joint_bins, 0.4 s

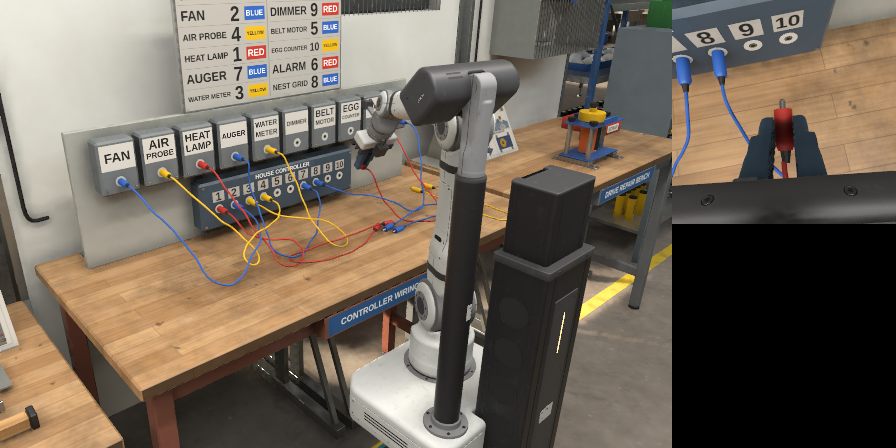R joints 25 -7 109 14 46 -25, 509 -171 158, 55 -8 -83, -13 -99 0, 15. Torso joints 213. Base. Camera -616 932 661, 68 -61 -40, -67 -75 1

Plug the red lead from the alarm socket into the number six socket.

83 126 142 105 110 171 0 128 128 128 128
